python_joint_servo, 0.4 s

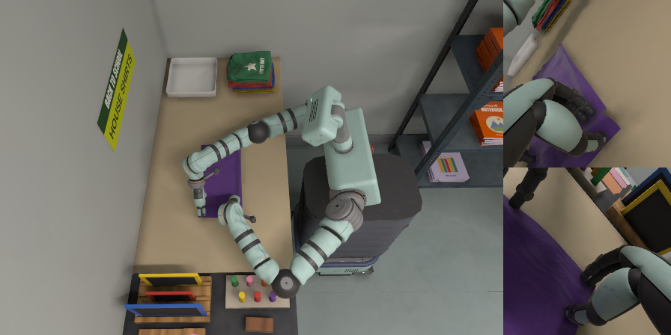R joints 104 7 -40 31 111 -90 -26, 645 125 813, -1 0 -100, -3 100 0, 36, tips 12 15 105, 18 64 105, 4 64 105. L joints 76 67 -45 110 126 -80 -11, 515 133 812, 0 0 -100, -3 100 0, 24, tips 13 -22 104, 18 -58 105, 3 -59 105. Torso joints 92. Base. Camera 439 732 2129, 1 -52 -86, -100 1 -1
right.servo_j([1.820, 0.122, -0.704, 0.550, 1.940, -1.576, -0.459])
right.gripper.move(0.036)
right.move_thumb(0.012, 0.015, 0.105)
right.move_index(0.018, 0.064, 0.105)
right.move_middle(0.004, 0.064, 0.105)
left.servo_j([1.324, 1.165, -0.791, 1.916, 2.208, -1.396, -0.188])
left.gripper.move(0.024)
left.move_thumb(0.013, -0.022, 0.104)
left.move_index(0.018, -0.058, 0.105)
left.move_middle(0.003, -0.059, 0.105)
torso.move(0.092)
base.move(0.000, 0.000, 0.000)

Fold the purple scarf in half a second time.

right.servo_j([1.808, 0.136, -0.705, 0.575, 1.940, -1.581, -0.449])
right.gripper.move(0.023)
right.move_thumb(0.013, 0.022, 0.105)
right.move_index(0.018, 0.056, 0.105)
right.move_middle(0.004, 0.056, 0.105)
left.servo_j([1.324, 1.153, -0.797, 1.914, 2.195, -1.392, -0.182])
left.gripper.move(0.000)
left.move_thumb(0.014, -0.040, 0.099)
left.move_index(0.018, -0.045, 0.102)
left.move_middle(0.003, -0.052, 0.103)
